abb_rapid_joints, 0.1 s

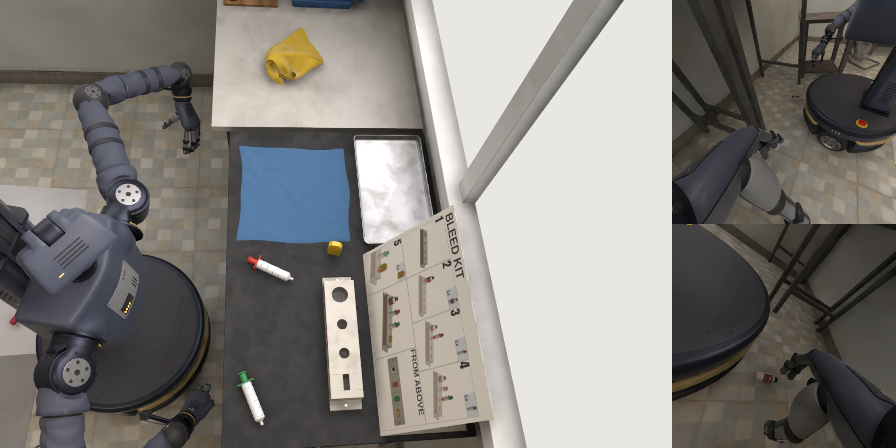R joints 44 73 -90 122 73 -28 -32, 309 -208 295, 0 0 -100, 25 97 0, 67, tips 15 6 124, 24 88 125, 6 88 125, -10 40 66, -22 39 60. L joints 75 127 -100 80 133 -96 -79, 56 602 503, -41 -32 -85, -78 60 15, 96, tips 15 12 123, 21 -106 124, 4 -106 125, -13 -107 122, -28 -104 102. Torso joints 232. Base. Camera 578 -375 1995, 4 45 -89, 99 13 11
T_ROB_R: MoveAbsJ [43.6,73.0,-90.3,122.3,72.7,-27.5,-31.9], vmax, fine, tool0;
T_ROB_R: g_MoveTo 67.3;
T_ROB_R: Set_thumb [14.9,5.8,124.4];
T_ROB_R: Set_index [23.8,87.9,125.4];
T_ROB_R: Set_middle [6.2,88.1,125.3];
T_ROB_R: Set_ring [-10.0,40.0,66.4];
T_ROB_R: Set_little [-21.5,39.2,59.7];
T_ROB_L: MoveAbsJ [75.5,127.5,-99.9,79.9,133.4,-96.5,-79.3], vmax, fine, tool0;
T_ROB_L: g_MoveTo 96.0;
T_ROB_L: Set_thumb [15.1,12.0,123.1];
T_ROB_L: Set_index [21.1,-105.7,124.2];
T_ROB_L: Set_middle [4.0,-106.2,125.3];
T_ROB_L: Set_ring [-12.5,-106.9,121.5];
T_ROB_L: Set_little [-28.1,-104.4,102.2];
Set_torso [231.8];
Set_base [0.0,0.0,0.0];

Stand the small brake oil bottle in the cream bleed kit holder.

T_ROB_R: MoveAbsJ [43.6,71.7,-90.2,121.7,72.2,-27.9,-31.3], vmax, fine, tool0;
T_ROB_R: g_MoveTo 67.5;
T_ROB_R: Set_thumb [15.0,5.5,124.4];
T_ROB_R: Set_index [23.8,88.1,125.3];
T_ROB_R: Set_middle [6.1,88.3,125.3];
T_ROB_R: Set_ring [-10.1,40.0,66.5];
T_ROB_R: Set_little [-21.4,39.3,60.0];
